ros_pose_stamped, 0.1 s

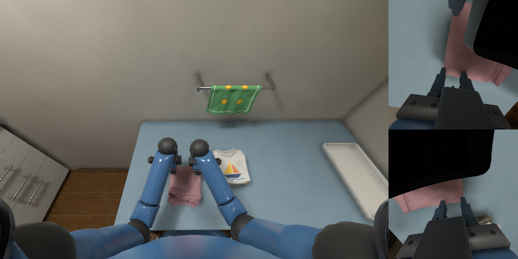R 432 -20 56, 4 0 -100, 100 0 4, 36. L 439 107 56, 3 0 -100, -100 0 -3, 36. Base. Head 0 52. Camera 107 0 801, 62 0 -78, 0 -100 0
right_pose: {position: {x: 0.4325, y: -0.0199, z: 0.0563}, orientation: {x: 0.707, y: 0.707, z: 0.015, w: 0.016}}
right_gripper: {position: 0.0357}
left_pose: {position: {x: 0.4392, y: 0.1072, z: 0.0555}, orientation: {x: -0.706, y: 0.708, z: -0.012, w: 0.012}}
left_gripper: {position: 0.0356}
base: {forward: 0.0000, left: 0.0000, turn_left: 0.000}
head: {pan: 0.001, tilt: 0.901}

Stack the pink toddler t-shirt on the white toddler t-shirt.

right_pose: {position: {x: 0.4457, y: -0.0195, z: 0.0516}, orientation: {x: 0.707, y: 0.707, z: 0.003, w: 0.003}}
left_pose: {position: {x: 0.4529, y: 0.1072, z: 0.0508}, orientation: {x: -0.706, y: 0.708, z: -0.002, w: 0.003}}
base: {forward: 0.0001, left: -0.0001, turn_left: 0.000}
head: {pan: 0.001, tilt: 0.904}
